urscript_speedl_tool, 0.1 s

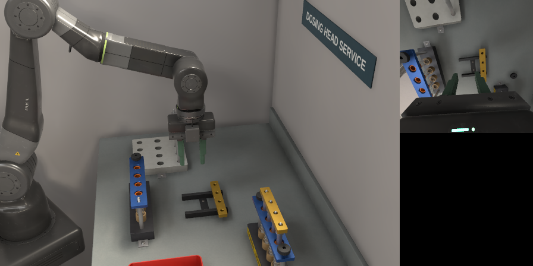R -33 671 996, 0 100 0, 100 0 10, 39. Camera 809, -1 51 86, 100 2 0

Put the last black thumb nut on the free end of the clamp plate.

speedl(in_tool([-0.121, 0.167, 0.057, -0.02, -0.03, -1.92]), a=5)
rq_move(164)
